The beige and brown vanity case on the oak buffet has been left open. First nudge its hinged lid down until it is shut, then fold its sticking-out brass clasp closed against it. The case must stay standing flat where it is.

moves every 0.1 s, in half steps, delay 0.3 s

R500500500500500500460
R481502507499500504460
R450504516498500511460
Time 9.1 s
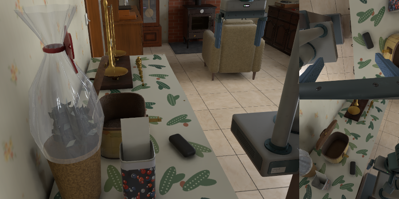C528 R568558438501600501400501490110e648513472

R421508525494500515460
R404512532493500517460
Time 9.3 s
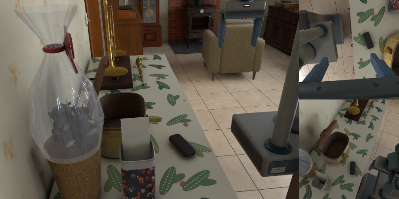C528 R568558438500600501400501490074e648513472

R398512533493500519463
R396512536493500521500
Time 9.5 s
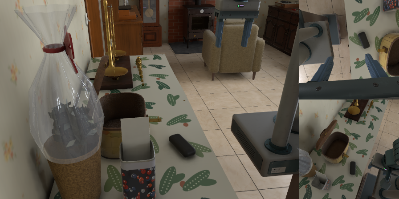C528 R561559440496600499401496490053e646513471

R396510534494500523500
R394510536493500521500
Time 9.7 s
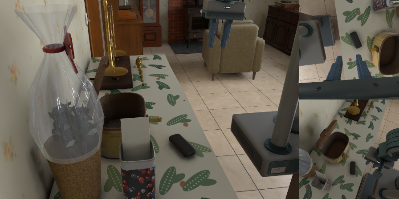C528 R551560443490599496401490491014e643513470

R396510534493500521500
R394512534493500521500
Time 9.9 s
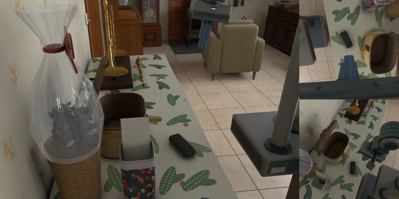C528 R541562446483598494402482491000e638513468

R396512534494500523500
R396510536493500521500
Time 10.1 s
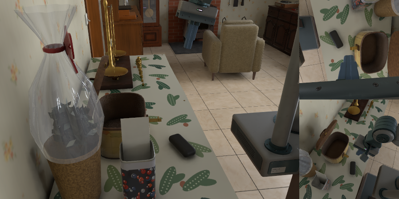C528 R530562450476597492403475491000e632514467

R396510534493500521500e439520496
R396512534491500522500e437522496
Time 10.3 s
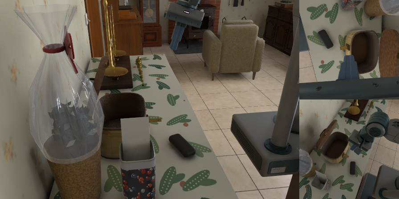C528 R519564453469595490406468492000e627515467

R404510530493500521500
R416508530495500519500
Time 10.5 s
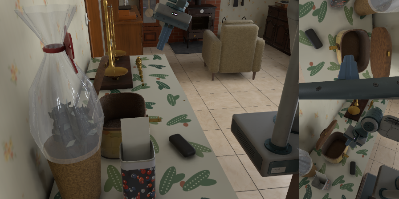C528 R506565458461591487409460493000e617518467

R442506518496500513500
R473502509
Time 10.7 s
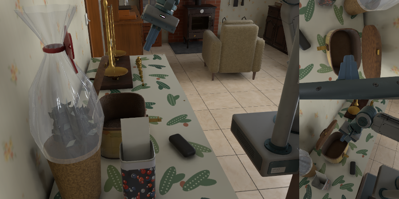C528 R498566460456588485411455494000e614519466

hold
hold
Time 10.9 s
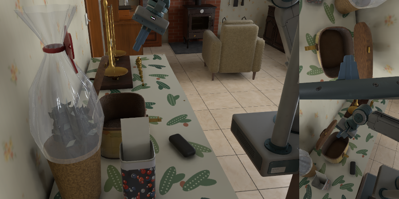C528 R488568463450585483414449495000e606523467

hold
hold
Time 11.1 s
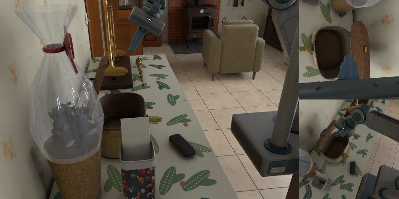C528 R488567463450585483415448495000e605523467

R474498502499500506500
R444498505500500512500
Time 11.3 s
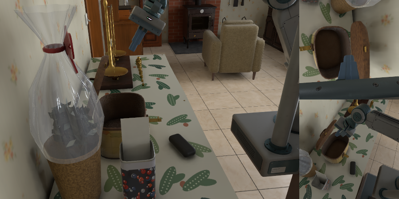C528 R488567463450585483415448495000e605523467

R418500510499502518500
R406498508499502520500
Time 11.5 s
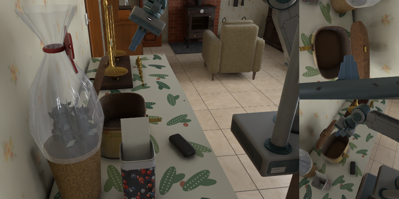C528 R487567463449584483415448495000e605523467

R402494510500500522500
R400496511498500523500
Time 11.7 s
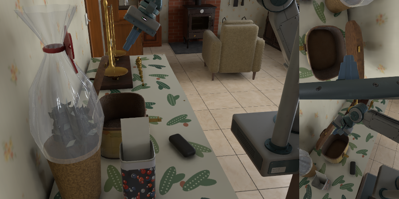C528 R478567464443581483419442495000e599526468

R407508512498502523500
R418518508499502520500
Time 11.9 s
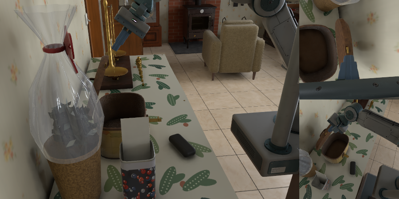C528 R471567465439577483422438496000e596528468

R438536504499500516500
R456552503500500510500
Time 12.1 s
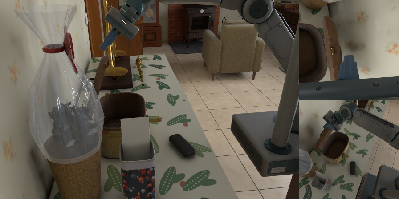C528 R460567466433572482427432496000e589534469

R480560501499500508500
R500558500499500506500
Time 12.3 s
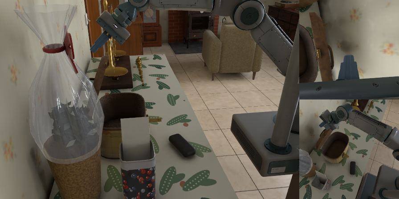C528 R452569466429568483432427497000e583539470

R527542502
R545528503500500502500
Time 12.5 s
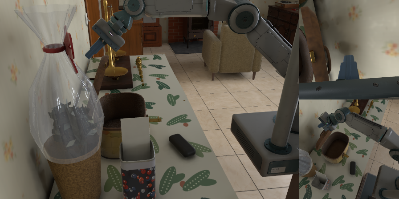C528 R448575467427566482434425497000e580542471

R557516501
R563518500
